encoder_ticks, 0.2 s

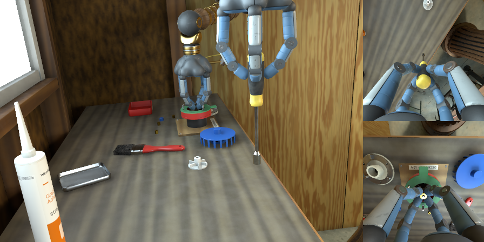R joints 62 68 -102 105 66 -85 7, 625 -314 1032, 0 0 -100, 77 63 0, 12, tips 0 -16 178, 16 1 178, -1 16 178, -16 -1 178. L joints 55 100 -98 116 95 -78 127, 617 249 1249, 0 0 -100, -38 -92 0, 26, tips 0 23 177, 22 0 178, 1 -23 178, -21 0 178. Torso joints 566. Base. Camera 863 868 1383, -14 -94 -32, -98 18 -9
2754,2822,892,3245,2793,1080,2129,12,0,-16,178,16,1,178,-1,16,178,-16,-1,178,2671,3187,928,3363,3132,1163,3492,26,0,23,177,22,0,178,1,-23,178,-21,0,178,566,0,0,2048

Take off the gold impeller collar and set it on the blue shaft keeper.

2755,2827,898,3252,2799,1074,2132,0,0,-7,173,3,0,171,0,2,170,-2,0,170,2671,3187,928,3363,3132,1163,3492,12,1,7,168,6,-3,170,1,1,163,-6,1,170,566,0,0,2048
